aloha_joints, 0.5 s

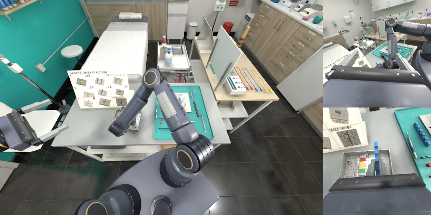R joints -3 73 34 106 64 -88 143, 499 -71 89, 60 -44 -67, -58 -81 1, 11. L joints 11 8 -14 110 63 85 40, 413 176 436, 25 -96 -16, -94 -20 -27, 110. Torso joints 584. Base. Head -32 55. Camera 34 -36 787, 49 -30 -82, -52 -85 0
[0.186, 0.134, -0.245, 1.915, 1.098, 1.478, 0.703, 1.00, -0.047, 1.281, 0.586, 1.857, 1.119, -1.543, 2.494, 0.10, 0.584, 0.000, 0.000, 0.000, -0.551, 0.963]

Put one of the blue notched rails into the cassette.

[0.186, 0.135, -0.245, 1.915, 1.098, 1.479, 0.703, 1.00, -0.048, 1.299, 0.577, 1.848, 1.109, -1.539, 2.504, 0.00, 0.584, 0.000, 0.000, 0.000, -0.551, 0.963]
